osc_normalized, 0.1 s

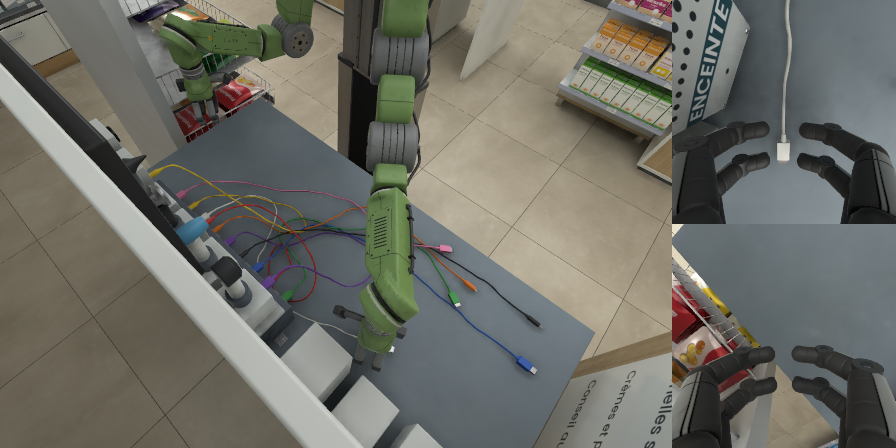R 350 -241 72, 0 0 -100, 50 86 0, 15, tips 19 -16 130, 18 16 130, -18 16 131, -18 -16 131. L 438 535 26, 0 0 -100, -88 -48 1, 28, tips 18 22 131, 18 -22 131, -18 -22 131, -18 22 131. Base. Camera 629 619 821, -35 -38 -85, -74 67 1

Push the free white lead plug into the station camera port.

[0.000, 0.000, 0.000, 0.000, 0.000, 0.000, 0.76, 0.000, 0.000, 0.000, 0.000, 0.000, 0.000, 0.000, 0.000, 0.000, 0.000, 0.000, 0.000, -0.001, 0.002, -0.051, -0.004, -0.004, -0.003, 0.64, 0.000, -0.012, 0.000, 0.000, 0.015, 0.000, 0.000, 0.015, 0.000, 0.000, -0.015, 0.000, 0.000, 0.000, 0.000]
